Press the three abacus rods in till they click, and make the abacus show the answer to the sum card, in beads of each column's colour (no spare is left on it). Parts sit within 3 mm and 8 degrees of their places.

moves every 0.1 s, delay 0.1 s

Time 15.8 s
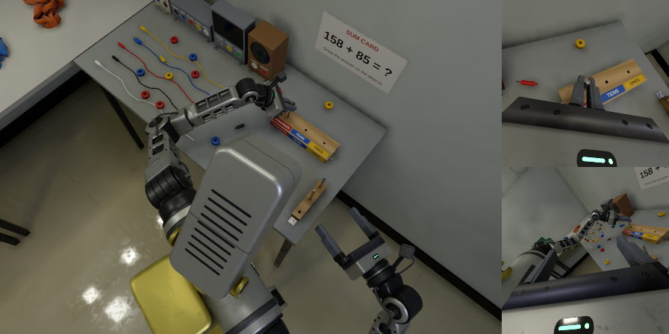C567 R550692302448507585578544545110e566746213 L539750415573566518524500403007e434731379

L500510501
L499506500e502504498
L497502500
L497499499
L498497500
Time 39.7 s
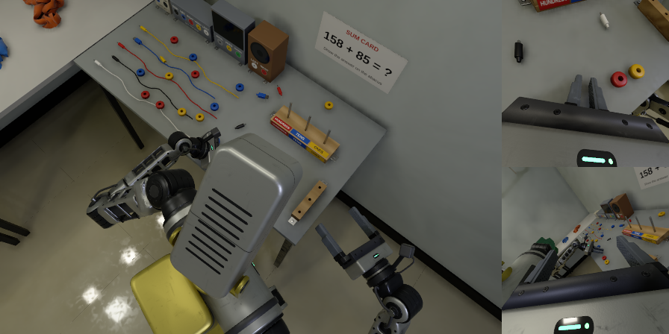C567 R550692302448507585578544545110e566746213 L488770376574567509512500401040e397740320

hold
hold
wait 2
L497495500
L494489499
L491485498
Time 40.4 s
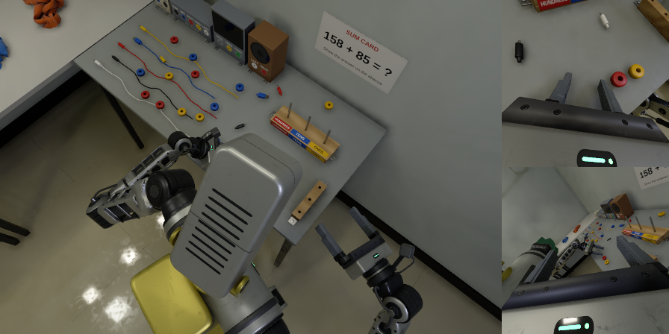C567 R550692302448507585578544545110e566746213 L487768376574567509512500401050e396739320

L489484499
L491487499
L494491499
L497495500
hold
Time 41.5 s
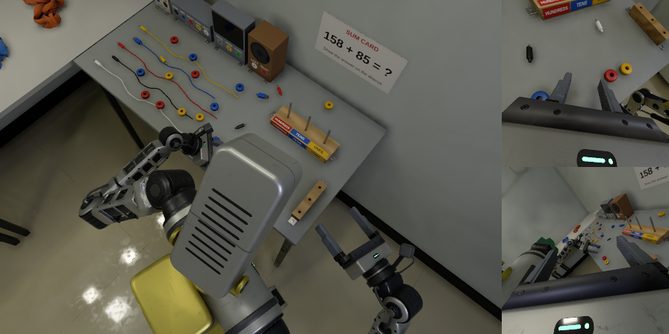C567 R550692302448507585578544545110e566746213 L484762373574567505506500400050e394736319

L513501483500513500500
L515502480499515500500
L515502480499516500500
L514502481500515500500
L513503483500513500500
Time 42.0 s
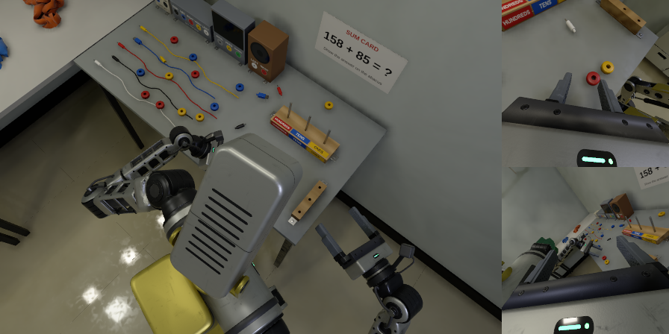C567 R550692302448507585578544545110e566746213 L491763364573567486481500402050e394736329

L511509488500509500500
L510515492500504499500
L507516495
L504512498500500500500
L502507500
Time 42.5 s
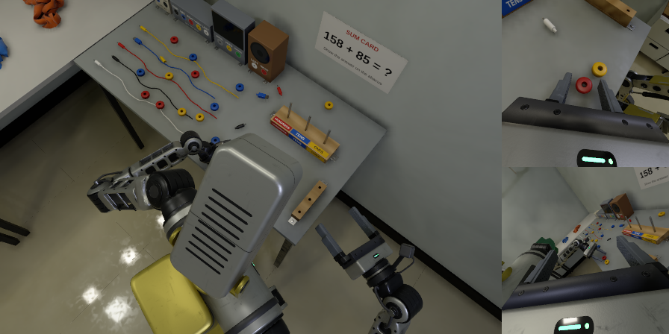C567 R550692302448507585578544545110e566746213 L496769360572567480473500404050e397739331

hold
L499500500
L499499500500500500460
L500500500500500500460
L500500500500500500460
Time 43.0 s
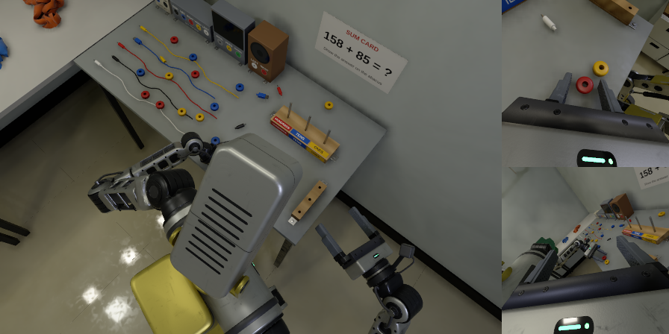C567 R550692302448507585578544545110e566746213 L496770360572567480473500404050e397739331

L500500500
L500500500500500500460
L500500500500500500490
L500500500500500500490
L500500500500500500490
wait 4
L500492500500498500500
L501483502500496500500
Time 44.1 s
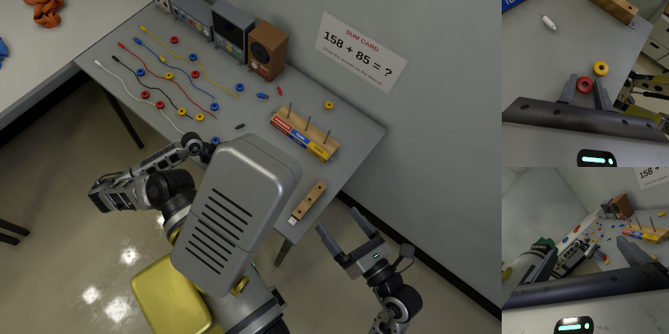C567 R550692302448507585578544545110e566746213 L496769360572567480473500404031e396738331

L506475510500493500500
L514471519500491500500
L521473528500489500500
L526477535500488500500
L529479538500488500500
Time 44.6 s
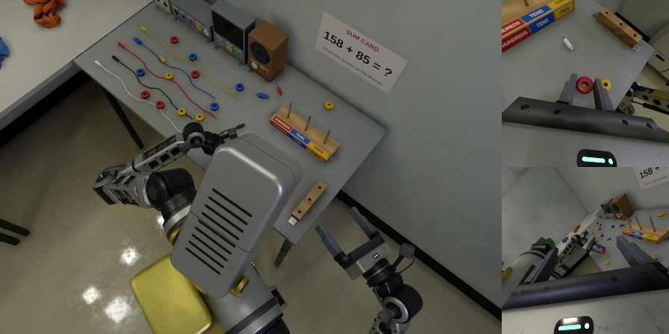C567 R550692302448507585578544545110e566746213 L503756369574567492489500401031e402740345

L529479539500488500500
L529479539500488500500
L528479539500488499500
L528479539500488499500
L528479538500488500500
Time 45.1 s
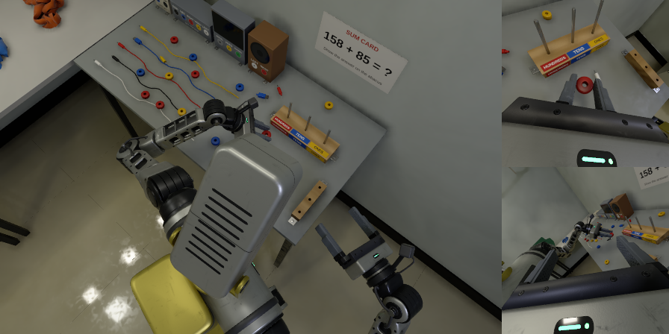C567 R550692302448507585578544545110e566746213 L521743393574567510514499401031e417735368

L527481537500487500500e532490528
L525484535501487500500
L524491532501489500500
L522498529500493500500
L516503521500496499500
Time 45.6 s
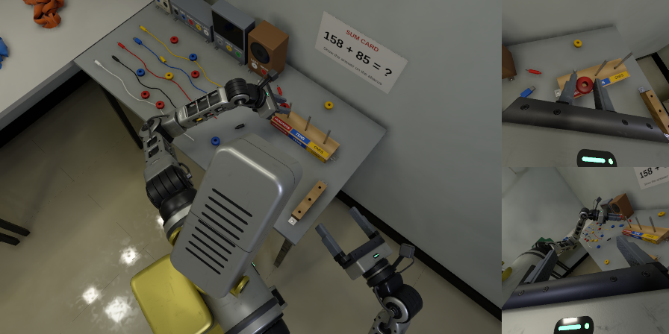C567 R550692302448507585578544545110e566746213 L533736410570567525533500406031e434731379

L510505512500497499500
L505504505500498500500
hold
hold
hold
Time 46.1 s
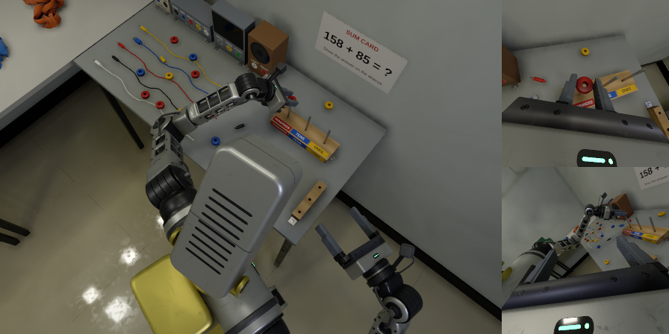C567 R550692302448507585578544545110e566746213 L537738415569567527537500407031e437732380

L500505500
L500510500
L500515500
L500520499
L500529499
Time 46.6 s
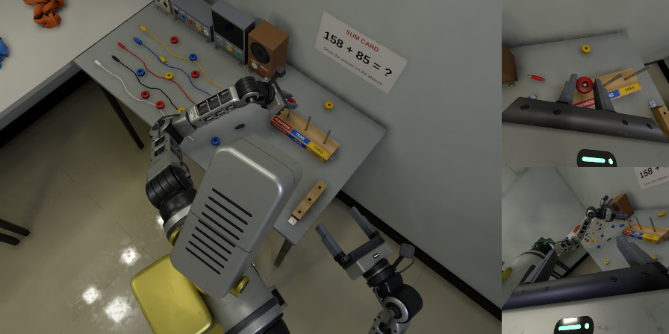C567 R550692302448507585578544545110e566746213 L537744415569567527537500407031e436734378

L500536500
L500535500
L500529500
L500521500
L500514500500500500519
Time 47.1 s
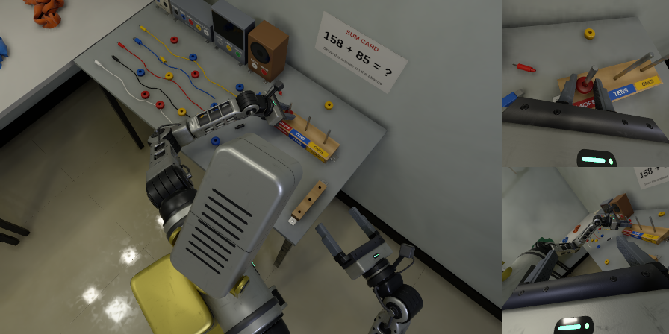C567 R550692302448507585578544545110e566746213 L537760415569567527537500407031e434739373

L499507500
hold
L500499500
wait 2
L493497497
L483495495e483497495
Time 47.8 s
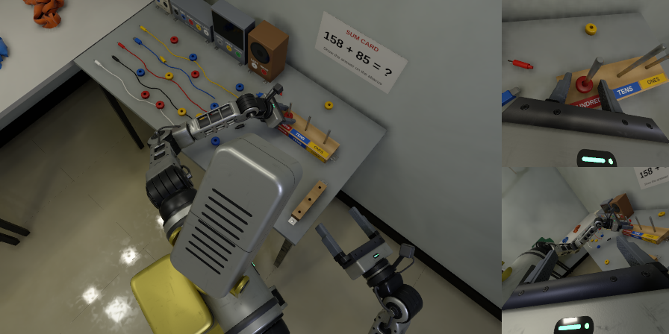C567 R550692302448507585578544545110e566746213 L537762415569567527537500407050e433740372

L470494498500499500500
L461494505500497500500
L457497515500496500500
L456500524500495499500
L456502528500494499500
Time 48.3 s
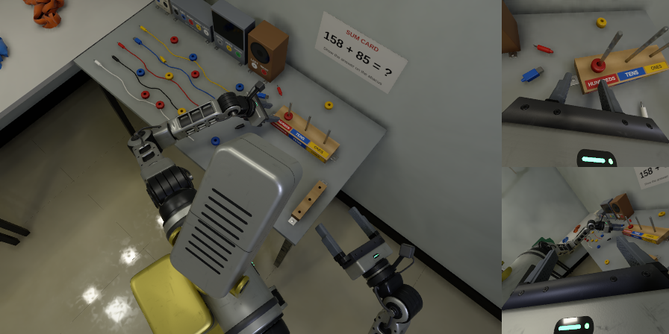C567 R550692302447507585578544545110e565745213 L518759418568567530541500409050e415733368

L456502528501493500500
L456502528501493500500
L456502528500494500500
L456502528500494500500
L456502528500494500500
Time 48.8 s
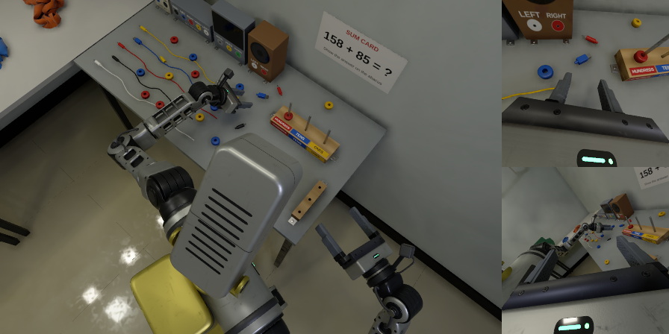C567 R550692302447507585578544545110e565745213 L493760434565566539551500414050e406731361

L456502528500494500500
L456502528501494500500
L456502528501494500500
L456501529500493500500
L456501529500493500500
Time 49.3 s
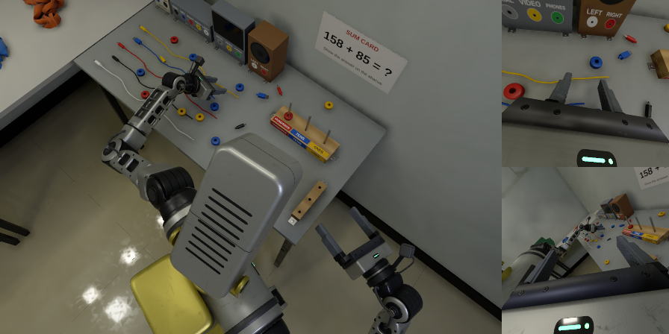C567 R550692302448507585578544545110e566745213 L469761449560565546561500421050e404730359

L457501527501494500500
L461501524501495500500
L467501521500495500500
L476501516500496500500
L485501510
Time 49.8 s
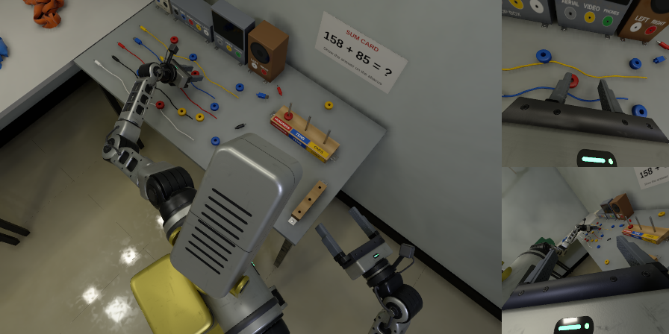C567 R550692302448507585578544545110e566745213 L448762463556564552569499427050e406728363

L493500505
L498500501500499500500
hold
hold
L502505502
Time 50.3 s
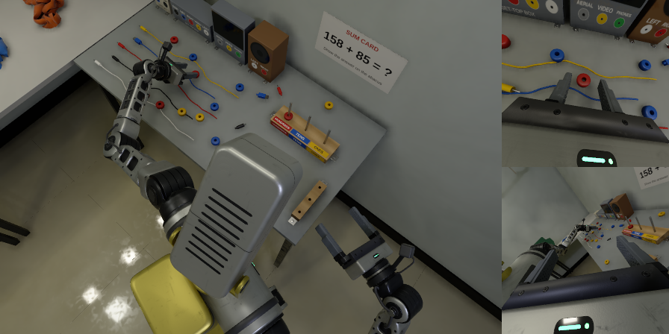C567 R550692302448507585578544545110e566745213 L445762464555564553570500428050e406728364

L505510505
L507514507
L508516508
L507514506
L504509504
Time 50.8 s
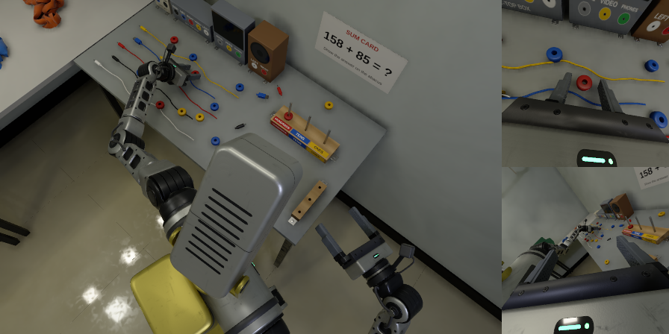C567 R550692302448507585578544545110e566745213 L448768467555564553570499428050e410729367

L502504502
L501501501
hold
hold
L500500500500500500460
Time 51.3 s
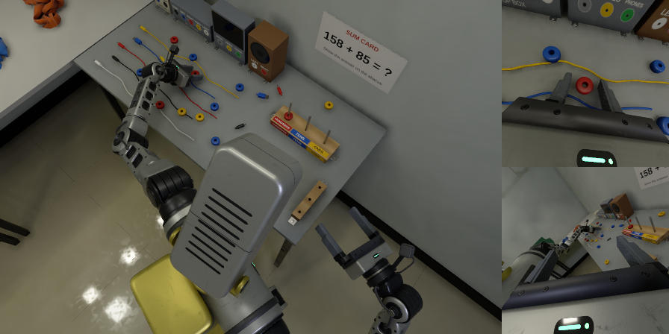C567 R550692302448507585578544545110e566745213 L449770468555564553570500428050e411729367

L500500500500500500460
L500500500500500500460
L500500500500500500490
L500500500500500500490
L500500500500500500490
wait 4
L500491499
L503481498500501500500e496497499
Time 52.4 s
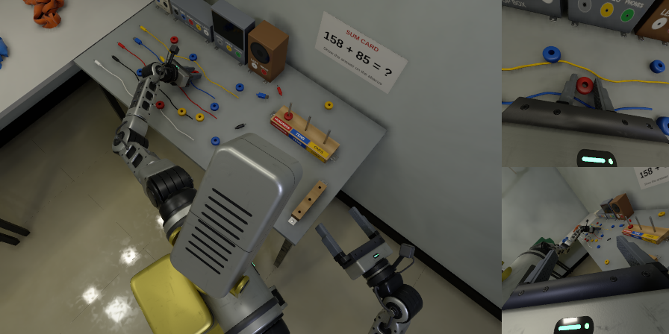C567 R550692302448507585578544545110e566745213 L449770468555564553570499428031e410729367

L514474492500503500500
L527473484500504500500
L537477477500504500500
L543483474500504500500
L546486473500504500500
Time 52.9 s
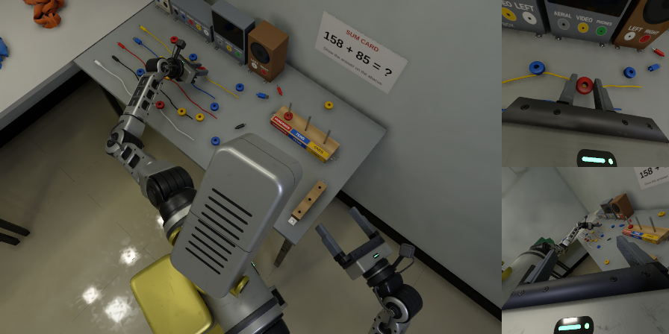C567 R550692302447507585578544545110e566745213 L462757460558564550566500425031e406727365

L546485473500504499500
L545485473500504499500
L545485473500504500500
L546485473500504500500
L545486473499503500500
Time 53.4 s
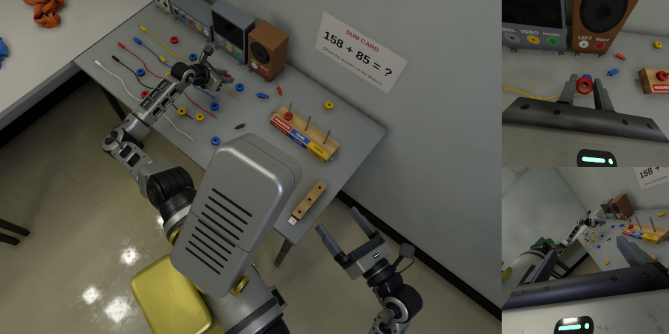C567 R550692302448507585578544545110e566745213 L487749445561564546560500420031e407725367

L545485473499503500500
L545485473500504499500
L546485473500504499500
L545485474500504500500
L542486475500504500500e521483521
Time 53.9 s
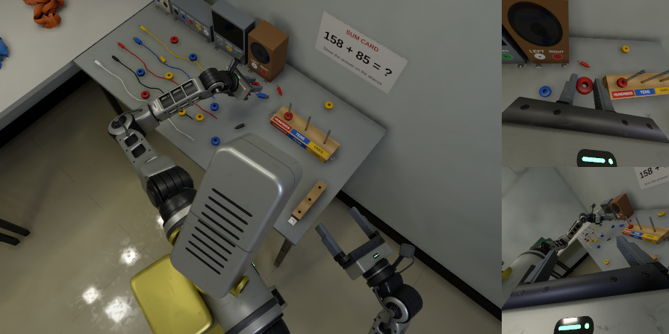C567 R550692302448507585578544545110e566745213 L512741430564564542555500416031e414715378

L538488477500504499500e526500515
L536492478500503499500e531519509
L536498478499503500500
L531502482500503500500
L521504488
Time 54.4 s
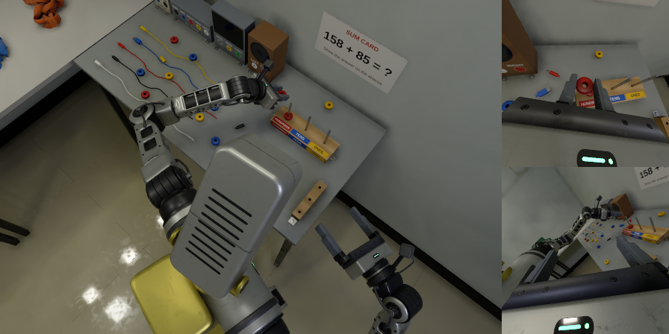C567 R550692302448507585578544545110e566746213 L533737418566564538550500413031e430723383

L511503494
L504501498
hold
hold
L499505500
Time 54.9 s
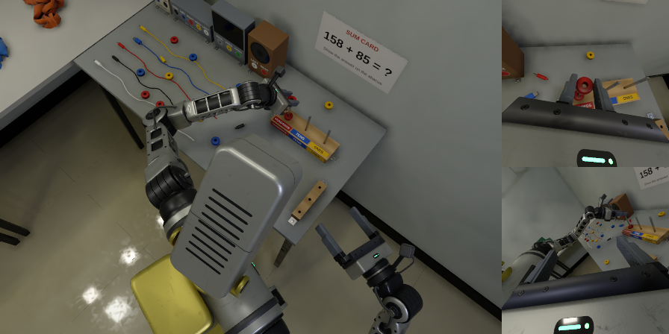C567 R550692302448507585578544545110e566746213 L537738415567564538549500413031e433725383

L499512500
L499521500
L500528500
L500534500
L500535500
